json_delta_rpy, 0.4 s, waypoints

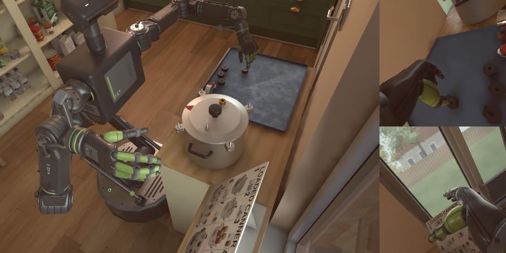R 476 -340 412, 69 68 -25, 72 -66 20, 96, tips 15 -12 123, 21 106 124, 4 106 125, -13 107 122, -28 104 102. L 460 443 88, 7 0 -100, -76 65 -6, 29, tips 15 -17 124, 15 -77 126, 6 -44 74, -10 -40 66, -22 -39 60. Base. Camera 737 -608 898, -32 56 -77, 89 45 -4

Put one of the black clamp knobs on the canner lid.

{"right": {"position": {"x": 0.2, "y": 0.1, "z": 0.0}, "rotation": {"roll": 0.1, "pitch": 0.0, "yaw": 0.0}}, "left": {"position": {"x": -3.3, "y": 39.4, "z": -17.5}, "rotation": {"roll": 0.4, "pitch": 3.9, "yaw": 1.3}, "thumb": {"thumb_x": 0.0, "thumb_y": 0.8, "thumb_z": 0.0}, "index": {"index_x": -0.1, "index_y": -0.1, "index_z": 0.0}, "middle": {"middle_x": 0.3, "middle_y": 0.0, "middle_z": 0.3}, "ring": {"ring_x": -0.4, "ring_y": -0.1, "ring_z": 0.2}, "little": {"little_x": 0.2, "little_y": -0.1, "little_z": 0.0}}}
